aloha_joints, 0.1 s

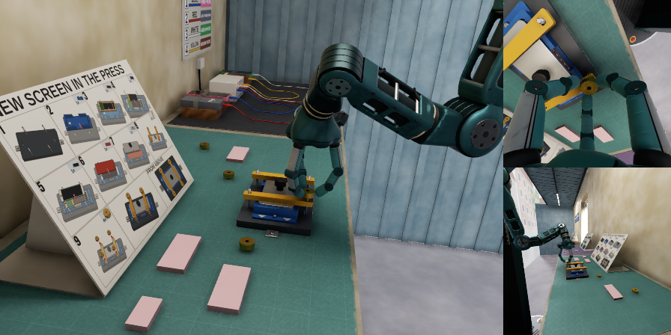R joints -67 6 112 -42 -107 -113, 271 274 73, 0 0 -100, -96 29 0, 28, tips 0 -21 151, 20 12 152, -19 11 151. Torso joints 768. Base. Camera -287 784 408, 77 -52 -37, -55 -84 5
[-1.175, 0.103, 1.949, -0.733, -1.869, -1.968, 0.19, 0.000, -0.021, 0.151, 0.020, 0.012, 0.152, -0.019, 0.011, 0.151, 0.768, 0.000, 0.000, 0.000]

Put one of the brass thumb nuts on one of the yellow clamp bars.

[-1.171, 0.092, 2.000, -0.706, -1.831, -2.076, 0.21, 0.000, -0.024, 0.151, 0.020, 0.012, 0.151, -0.021, 0.012, 0.151, 0.768, 0.000, 0.000, 0.000]
